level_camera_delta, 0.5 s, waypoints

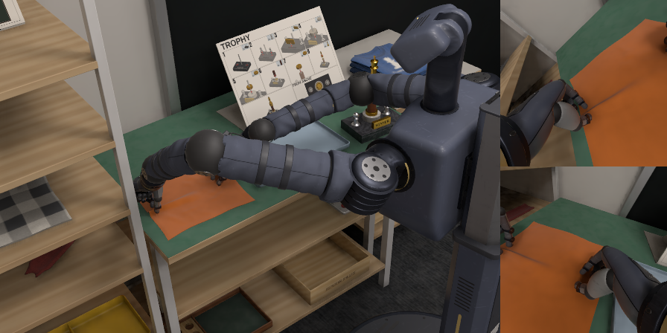R -167 1123 1491, -35 91 -24, -57 0 82, 8, tips 16 30 124, 16 62 126, 7 43 74, -10 40 66, -21 39 60. L -332 1123 1377, 0 100 0, 56 0 -83, 4, tips 15 -33 124, 15 -60 126, 6 -43 74, -10 -40 66, -22 -39 60. Base. Camera 1918, -4 59 81, 100 6 0

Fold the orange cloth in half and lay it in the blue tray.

R500502500500501499492t500509500i502488499m500500500r500500500l500500500 L500501499500499500496t500491500i502512498m500500500r500500499l501500500 B500501500
